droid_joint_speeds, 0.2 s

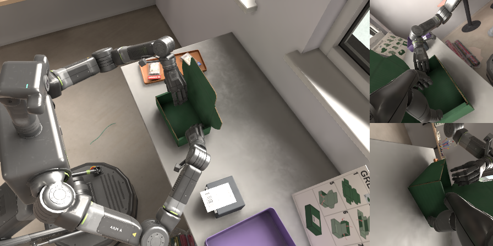R joints 66 37 -48 90 86 -56 -72, 630 -102 781, 54 19 -82, -10 98 16, 4, tips 14 48 122, 21 66 125, 4 67 124, -12 67 121, -28 69 109. L joints 86 25 -48 76 91 -91 -43, 586 88 872, 0 0 -100, -3 100 0, 65, tips 15 -7 125, 21 -87 125, 4 -87 126, -12 -87 121, -27 -89 109. Torso joints 147. Base. Camera 348 -544 1817, 21 45 -87, 91 -41 1

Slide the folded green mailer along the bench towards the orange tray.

[0.01, -0.02, -0.01, -0.04, 0.00, 0.00, -0.02, 1.00, 0.000, 0.000, 0.000, 0.000, 0.000, 0.000, 0.000, 0.000, 0.000, 0.000, 0.000, 0.000, 0.000, 0.000, 0.000, 0.00, -0.01, 0.00, -0.05, 0.00, 0.00, -0.03, 0.32, 0.000, 0.000, 0.000, 0.000, 0.000, 0.000, 0.000, 0.000, 0.000, 0.000, 0.000, 0.000, 0.000, 0.000, 0.000, 0.000, -0.008, -0.002, 0.00]
